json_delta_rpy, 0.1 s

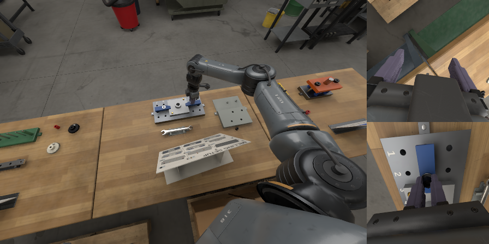R 557 -428 86, 0 0 -100, -91 41 0, 16. L 314 475 120, 27 22 -94, 91 28 32, 94. Base. Head -41 63. Camera 207 -41 778, 34 -30 -89, -66 -75 0

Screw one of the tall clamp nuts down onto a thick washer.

{"right": {"position": {"x": 0.4, "y": -0.1, "z": -0.1}, "rotation": {"roll": 0.2, "pitch": 0.2, "yaw": -12.6}, "grip": 0.13}}
